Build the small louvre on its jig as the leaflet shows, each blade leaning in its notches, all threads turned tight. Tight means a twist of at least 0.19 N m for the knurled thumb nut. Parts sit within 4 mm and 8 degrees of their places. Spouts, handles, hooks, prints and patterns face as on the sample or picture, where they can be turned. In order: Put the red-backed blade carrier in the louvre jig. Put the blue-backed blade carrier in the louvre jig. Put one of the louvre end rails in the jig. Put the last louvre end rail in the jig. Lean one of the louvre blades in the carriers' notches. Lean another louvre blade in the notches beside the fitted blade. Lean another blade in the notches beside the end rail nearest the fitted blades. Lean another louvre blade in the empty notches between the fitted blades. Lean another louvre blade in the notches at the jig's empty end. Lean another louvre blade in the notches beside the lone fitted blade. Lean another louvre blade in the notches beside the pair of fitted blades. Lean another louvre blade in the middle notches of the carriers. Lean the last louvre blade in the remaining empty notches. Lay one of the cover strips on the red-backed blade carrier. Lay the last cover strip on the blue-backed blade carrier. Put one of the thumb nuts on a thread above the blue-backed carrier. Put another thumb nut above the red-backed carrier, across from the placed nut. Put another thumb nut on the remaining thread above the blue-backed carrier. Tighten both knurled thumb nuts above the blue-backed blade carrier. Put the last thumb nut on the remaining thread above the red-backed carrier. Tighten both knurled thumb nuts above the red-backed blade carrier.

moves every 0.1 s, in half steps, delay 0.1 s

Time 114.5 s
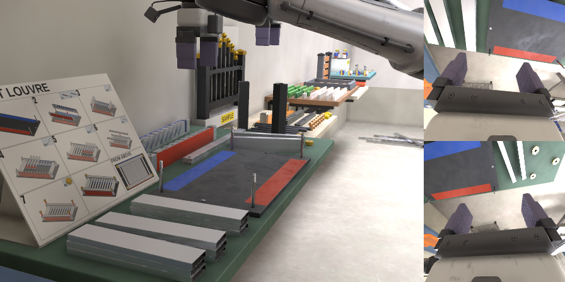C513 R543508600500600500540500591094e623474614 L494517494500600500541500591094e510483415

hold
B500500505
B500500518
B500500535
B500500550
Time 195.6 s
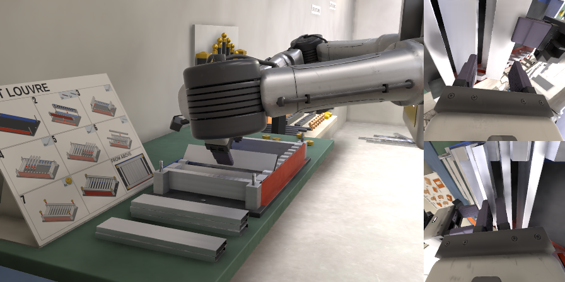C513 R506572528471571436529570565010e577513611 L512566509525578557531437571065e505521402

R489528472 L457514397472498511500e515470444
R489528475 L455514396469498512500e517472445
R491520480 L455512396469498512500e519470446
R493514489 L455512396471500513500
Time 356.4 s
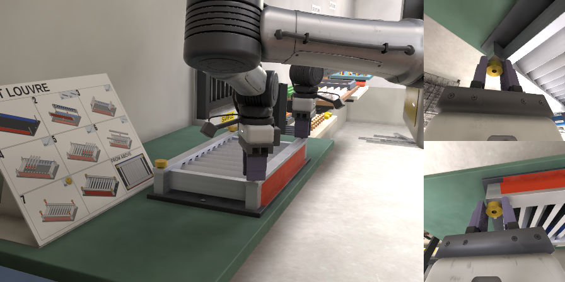C513 R569572582500600500464500407028e634511629 L524572480500600500489500599027e504499406

hold
hold
R502500501500546500500 L499500502502546501500
R502500501500592500500 L499500502502592501500
R502500501500612500500e500496500 L499500502500612500500e501492503
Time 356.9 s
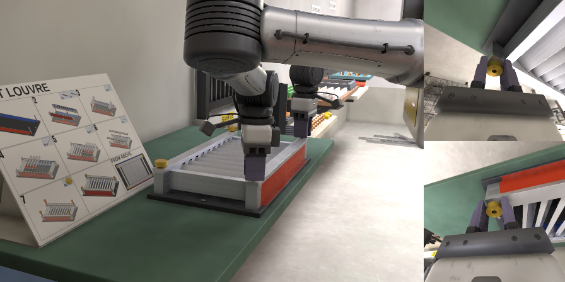C513 R569572582500600500445500417027e634511629 L524572480500600500511500599027e504499406

R502500501500614500500 L499500502500612500500
R502500501500614500500 L499500502500614500500
R500500500500614500500 L499500502500614500500e500492500
R500500500500614500500 L499500502500614500500
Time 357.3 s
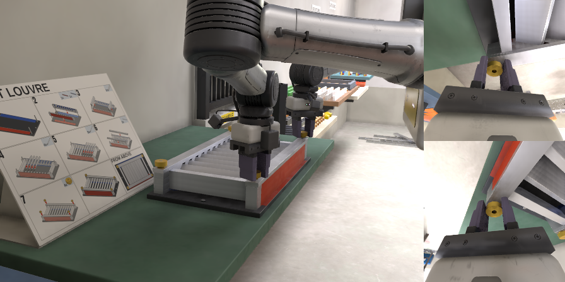C513 R569572582500600500401500485027e634511629 L524572480500600500581500559027e504498406

R500500500500612500500 L499500502500612500500e500490500
R500500500500612500500 L499500502500612500500
R500500500500614500500e500496500 L499500502500614500500e500492507
R499500502500614500500 L499500502500614500500
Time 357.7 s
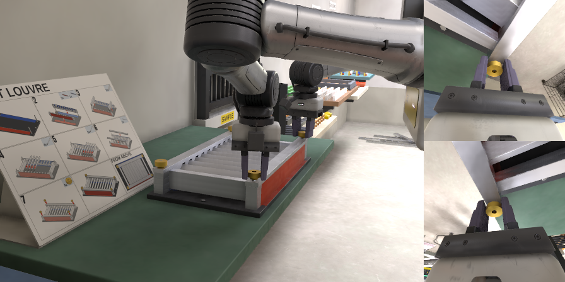C513 R569572582500600500422500562027e634512629 L524572480500600500598500481027e505496407

R499500502500614500500 L499500502500614500500
R499500502500614500500 L499500502500612500500e501494503
R499500502500614500500 L499500502500612500500
R499500502500614500500 L499500502500614500500
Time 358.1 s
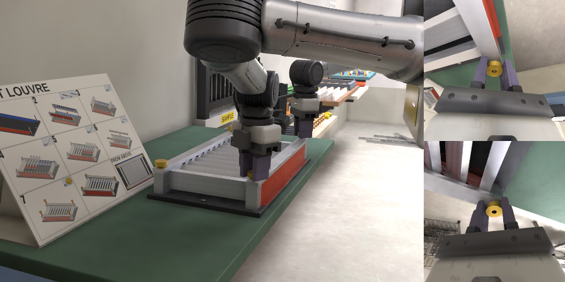C513 R569572582500600500493500600027e634512629 L524572480500600500553500415027e505495407

R499500502500614500500 L499500502500614500500e501494503
R499500502501614498500e499496502 L499500502500614500500
R499500502500612500500 L499500502500612500500
R499500502500614500500 L499500502500612500500
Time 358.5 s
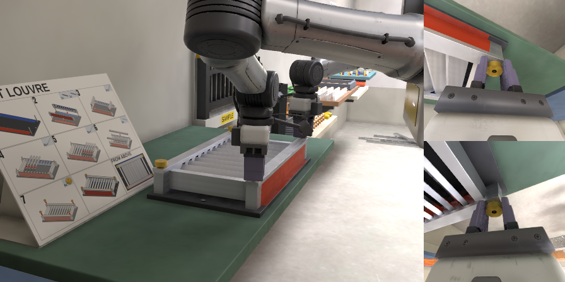C513 R569572582500600499569500572027e635512629 L524572480500600500472500404027e505494408

R499500502501614498500 L499500502500614500500
R501500503500614500500 L499500502500614500500e502492504
R501500503500614500500e502498501 L499500502500614500500
R501500503500612500500 L499500502499614502500
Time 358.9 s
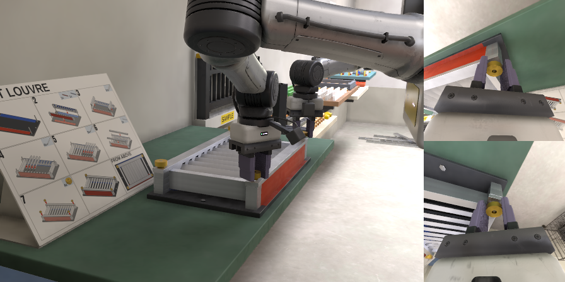C513 R569572582500600500600500497027e635513629 L524572480500600500411500455027e505493408

R501500503500606500510 L499500502499606502510
R501500503500568500506 L499500502500566500507
R501500503500526500500 L499500502500526500500
hold
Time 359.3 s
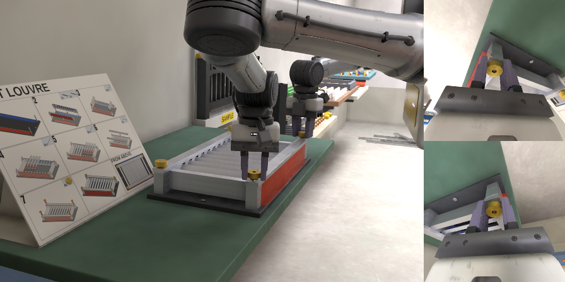C513 R569572582499600500581500441029e635513629 L524572480500600500401500514031e505493408

hold
hold
hold
hold
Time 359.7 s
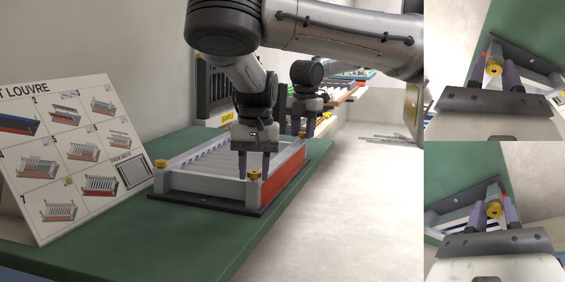C513 R569572582499600500580500440033e635513629 L524572480500600500401500515034e505493408

hold
R500500500500454500500 L500500500500454500500
R500500500500408500500 L500500500500408500500e500500500
R500500500500388500500 L500500500500388500500
R500500500500386500500e497494501 L500500500500386500500
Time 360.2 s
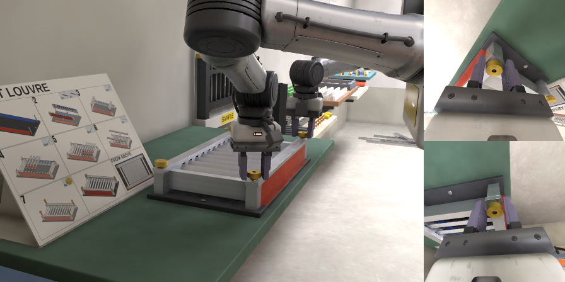C513 R569572582500600500595500469033e635513629 L524572480500600500402500483034e505493408

R500500500500386500500 L500500500500386500500
R500498500500386500500 L500500500500386500500e500502500
R500500500501388498500 L500500500500386500500
R500500500500388500500 L500500500500386500500
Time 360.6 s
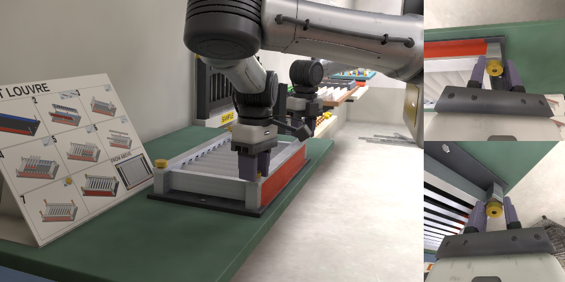C513 R569572582500600499587500549033e635512629 L524572480500600500446500416034e505494408

R500500500500386500500 L500500500500388500500e500504500
R500500500500386500500 L503500499500388500500
R500500500500386500500 L502500501500386500500
R500500500500386500500e497494501 L500502500500386500500e499504497
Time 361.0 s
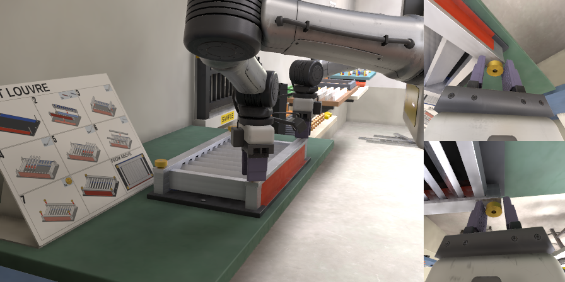C513 R569572582500600500523500597033e634512629 L524572481500600500525500403034e505495407

R500500500500386500500 L498500499500386500500
R499500502500386500500 L500500500500386500500
R500500500500388500500 L500500500500386500500e499504497
R500500500500388500500 L500500500500388500500
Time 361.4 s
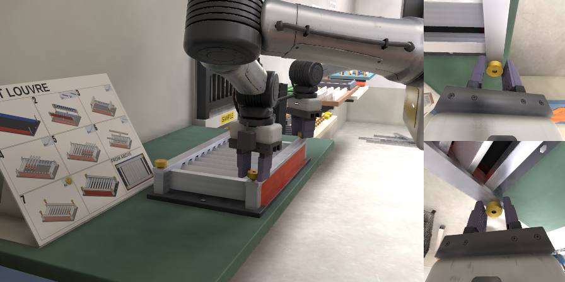C513 R569572582501600500443500582033e634512629 L524572480500600500589500454034e505496407

R500500500500386500500 L500500500500388500500
R500500500500386500500e500494500 L500500500501386498500e500504500
R500500500500388500500 L500500500501386498500
R500500500500388500500 L500500500500386500500
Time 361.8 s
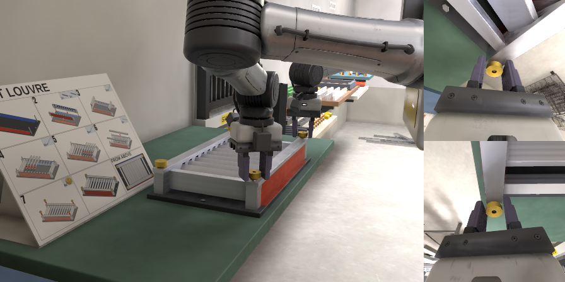C513 R569572582500600500401500514033e634511629 L524572480500600500594500534034e505497406

R500500500500386500500 L500502500500386500500e500506500
R500500500500386500500 L500500500500388500500
R500500500500386500500e499494502 L500500500500388500500
R500500500500394500500 L500498500500394500500
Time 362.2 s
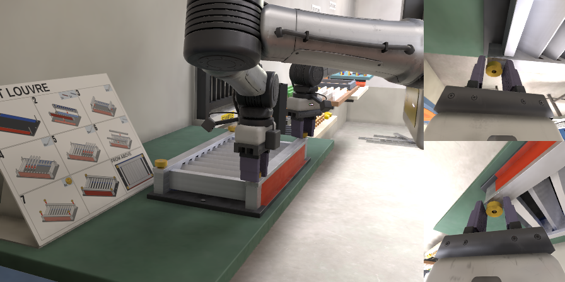C513 R569572582500600501423500437033e634511629 L524572480500600500538500592034e504498406

R500500500500432500500 L500500500500432500500
L500500500500474500500
L500500500
R500500500499500502482 L500500500500500500482
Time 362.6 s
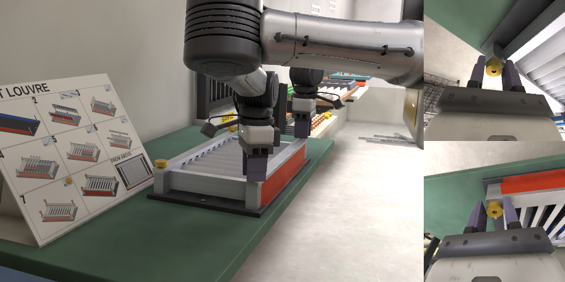C513 R569572582500600501464500407033e634511629 L524572480500600500488500599034e504500406

hold
hold
hold
hold
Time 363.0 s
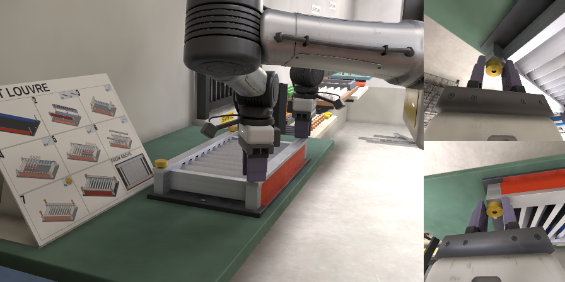C513 R569572582499600500464500407027e634511629 L524572480500600500488500599032e504500406

hold
hold
hold
R501500503501546498500 L501500503500546500500e500492504
R501500503501592498500 L501500503500592500500
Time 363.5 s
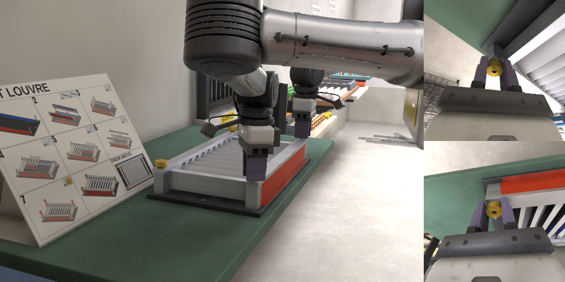C513 R569572582499600500464500407026e635511629 L524572480500600500488500599026e504500406

R501500503500612500500 L501500503500612500500
R501500503500614500500 L502500501500614500500e501492505
R502500501501614498500 L502500501500614500500
R502500501501614498500 L500500500500614500500
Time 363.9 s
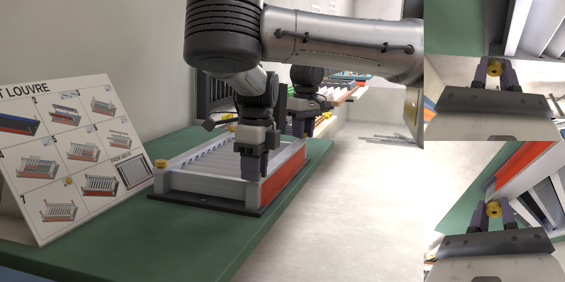C513 R569572582499600500411500455026e635511629 L524572480500600500558500582026e504498406

R501500503500614500500 L500500500500614500500e501492505
R499500502500614500500 L500500500500614500500
R499500502500614500500e497496501 L500500500500614500500
R499500502500612500500 L500500500500612500500
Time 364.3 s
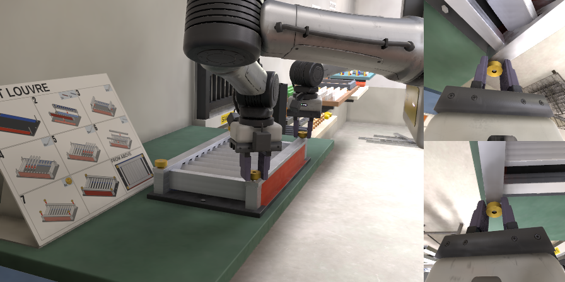C513 R569572582500600501407500536026e634512629 L524572480500600500599500512026e505496407

R499500502500612500500 L500500500500614500500
R499500502500614500500 L500500500500614500500
R499500502500614500500 L499500502500614500500e502492508
R499500502500614500500e502496501 L499500502500614500500e501492505
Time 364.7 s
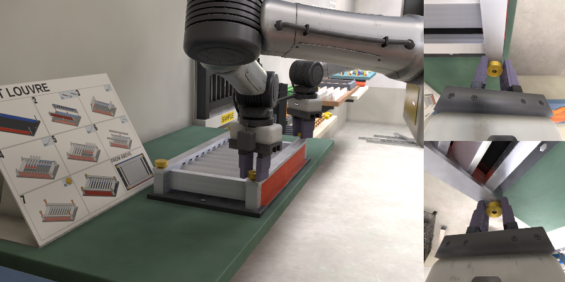C513 R569572582501600501463500593026e634512629 L524572480500600500576500435026e505496407

R499500502500614500500 L499500502500614500500
R499500502500614500500 L499500502500612500500e501494503
R499500502500614500500 L499500502500612500500
R499500502500612500500 L499500502500614500500
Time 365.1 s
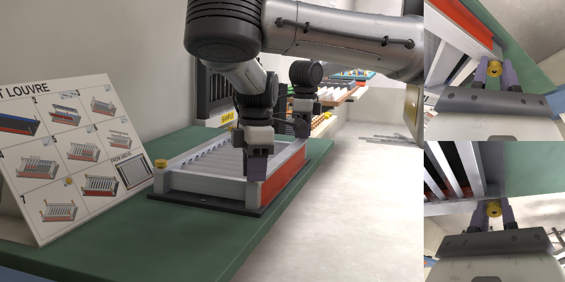C513 R569572582501600500544500590026e634512629 L524572480500600500503500400026e505494408

R499500502500612500500 L499500502500614500500e500492507
R499500502500614500500 L499500502500614500500
R499500502500614500500 L499500502500612500500
R501500503502614501500 L499500502500612500500
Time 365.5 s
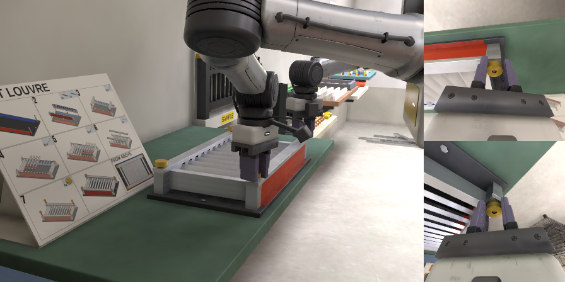C513 R569572582501600499596500528026e634512629 L524572480500600500428500430026e505493408

R501500503502614501500e503496499 L499500502500614500500e501492505
R501500503500606500510 L499500502502608501510
R501498503500566500508 L499500502502568501508
R501498503502526501500
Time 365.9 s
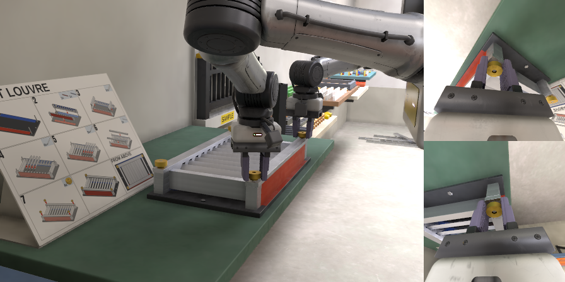C513 R569573582500600499587500450026e635512629 L524572480500600500400500504026e505492408

L499500502500504500500
hold
R500500500 L502500501
hold
